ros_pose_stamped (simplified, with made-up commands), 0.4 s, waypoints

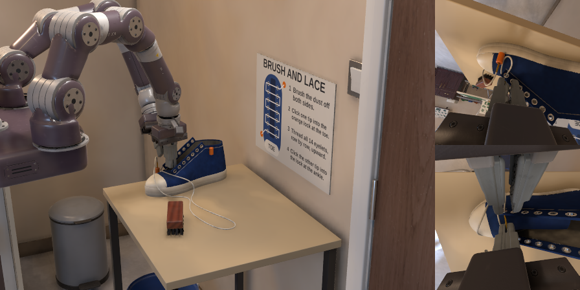R 442 -13 88, 3 4 -100, 100 4 3, 2. L 448 46 103, -10 -65 -75, 100 -5 -8, 12. Base. Camera -353 -1557 782, 50 80 -35, 85 -53 -1
right_pose: {position: {x: 0.4418, y: -0.0131, z: 0.0877}, orientation: {x: -0.693, y: -0.720, z: -0.025, w: 0.001}}
right_gripper: {position: 0.0019}
left_pose: {position: {x: 0.4485, y: 0.0462, z: 0.1026}, orientation: {x: 0.670, y: 0.654, z: -0.279, w: 0.212}}
left_gripper: {position: 0.0117}
base: {forward: 0.0000, left: 0.0000, turn_left: 0.000}

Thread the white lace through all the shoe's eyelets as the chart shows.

right_pose: {position: {x: 0.4418, y: -0.0157, z: 0.0994}, orientation: {x: -0.693, y: -0.721, z: -0.002, w: -0.023}}
right_gripper: {position: 0.0000}
left_pose: {position: {x: 0.4424, y: 0.0383, z: 0.1125}, orientation: {x: 0.664, y: 0.647, z: -0.294, w: 0.234}}
base: {forward: 0.0001, left: 0.0002, turn_left: 0.000}
